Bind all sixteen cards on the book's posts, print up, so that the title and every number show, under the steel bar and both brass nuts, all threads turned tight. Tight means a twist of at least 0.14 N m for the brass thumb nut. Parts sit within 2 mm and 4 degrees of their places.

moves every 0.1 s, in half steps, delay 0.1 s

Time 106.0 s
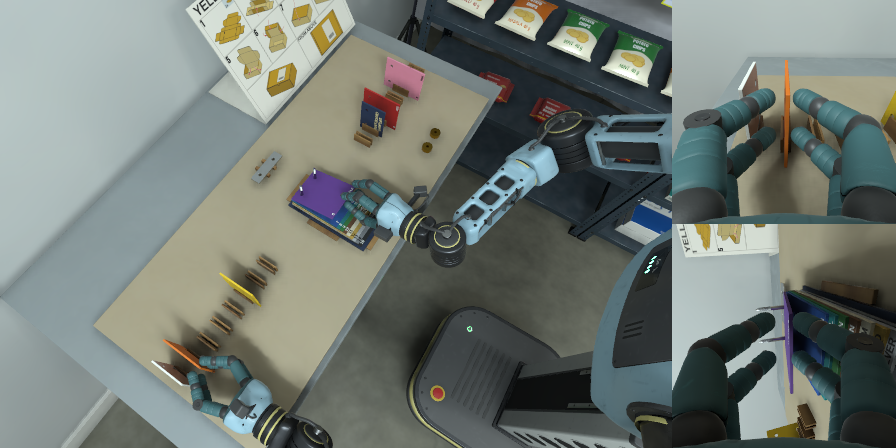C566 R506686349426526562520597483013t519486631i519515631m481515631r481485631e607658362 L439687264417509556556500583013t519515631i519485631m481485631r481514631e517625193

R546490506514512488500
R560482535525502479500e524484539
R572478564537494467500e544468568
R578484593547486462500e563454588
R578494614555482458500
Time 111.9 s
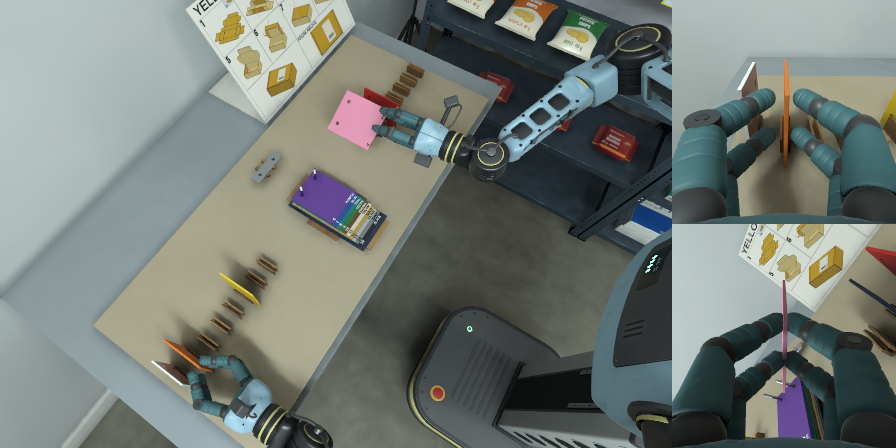C566 R518666376414511550530590531000t519495630i519507631m481507630r481494631e625638386 L439687264417509555556500583013t519515631i519485631m481485631r481514631e517625194

R430530380439502536500
R438540395451502529500
R451552416469502520500
R464556439
R480544463493500504500t500525484m500464471
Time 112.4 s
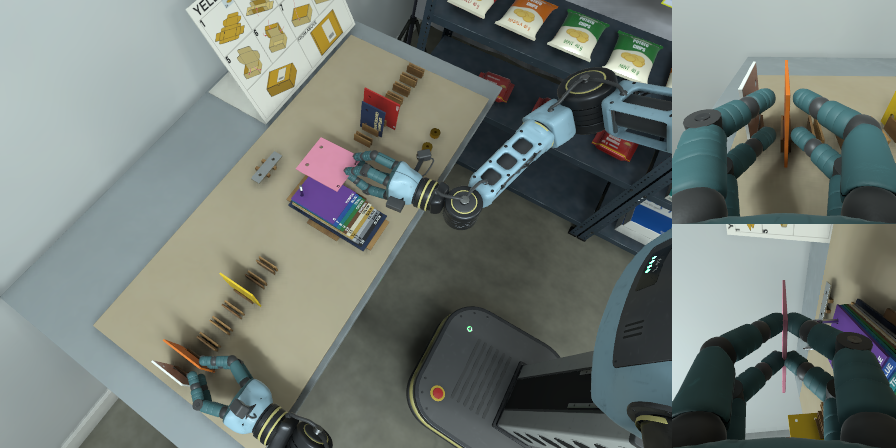C566 R505674355413510548510599496000t519495630i519507631m481507630r481494631e611650373 L439687264417509555556500583013t519515631i519485631m481485631r481514631e517625194

hold
hold
hold
hold
hold
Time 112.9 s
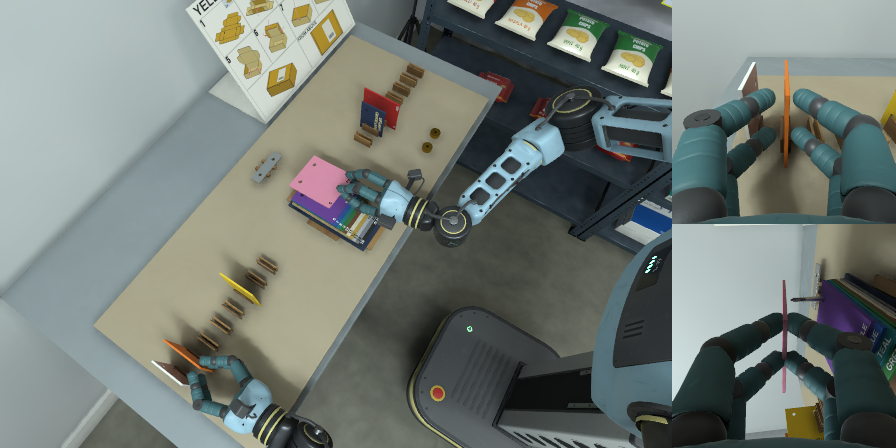C566 R503678352413511548509599494000t519495630i519507631m481507630r481494631e609651370 L439687264417509556556500583013t519515631i519485631m481485631r481514631e517625194

hold
hold
R503498503
hold
hold
R504498501
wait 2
R502504499499500498500
R501510496
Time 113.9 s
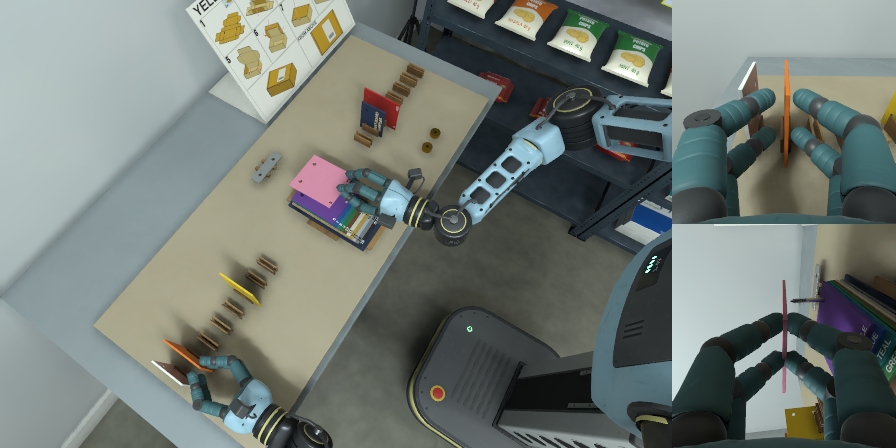C566 R503678352413511548509599494000t519495630i519507631m481507630r481494631e609651371 L439687264417509556556500583013t519515631i519485631m481485631r481514631e517625194

R501516496497500495500
R503520497495500494500
R502520499494500492500
R504522501491500489500
R502520501490500486500
